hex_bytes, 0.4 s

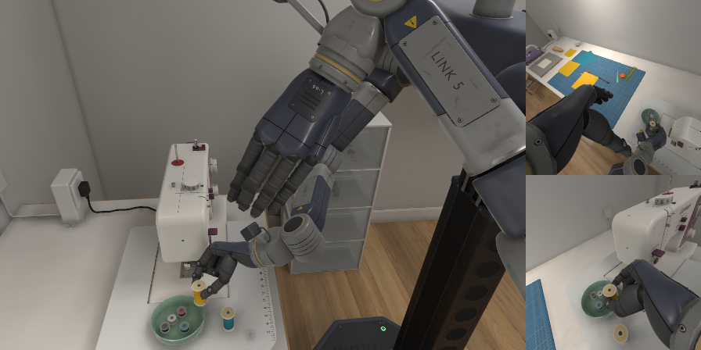R -116 602 506, -58 69 -44, -61 0 80, 11, tips 15 29 124, 15 65 125, 6 45 63, -10 42 56, -22 42 51. L 5 252 404, -25 91 34, 52 -17 84, 96, tips 15 12 123, 21 -106 124, 4 -106 125, -13 -107 122, -28 -104 102. Camera 770, 1 55 84, 100 -1 0

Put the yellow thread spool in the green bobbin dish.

7F0802834800800800FFF8008008008008008008008008008008008008008008007FD7FD7FF800800800000800800800800800800800800800800800800800800800
